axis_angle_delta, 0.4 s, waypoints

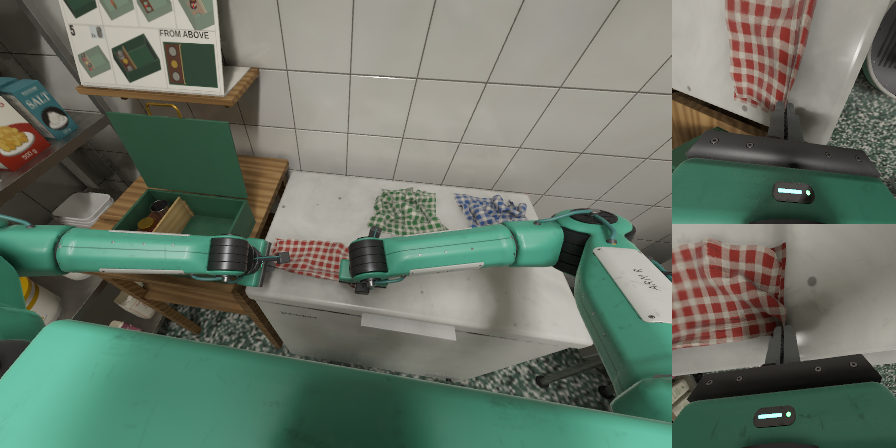R 428 -10 30, 24 1 -97, 1 -100 -1, 2. L 436 245 31, 40 -9 -91, -91 1 -40, 2. Base. Head 9 52. Camera 129 13 653, 61 9 -79, 15 -99 0

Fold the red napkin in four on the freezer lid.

right position: -0.3 -0.1 -0.7; rotation: -0.80 0.11 -0.59 0.6; gripper: 0.3
left position: -0.1 0.0 -0.3; rotation: 0.84 -0.10 0.53 0.5; gripper: 0.4
base: 0.0 0.0 0.0
